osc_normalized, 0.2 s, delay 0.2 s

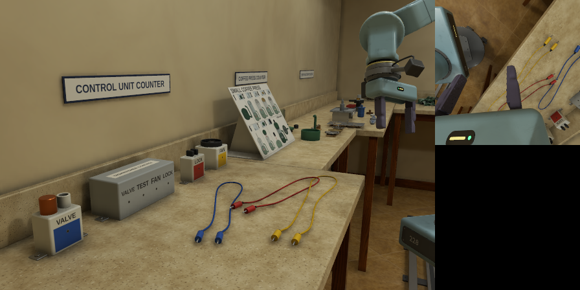R 381 48 227, 13 33 -94, 97 15 19, 72. Camera 867 686 336, -21 -95 -21, -98 22 0

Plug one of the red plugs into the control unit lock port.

[0.229, -0.132, -0.048, 0.139, 0.020, -0.238, -1.00]
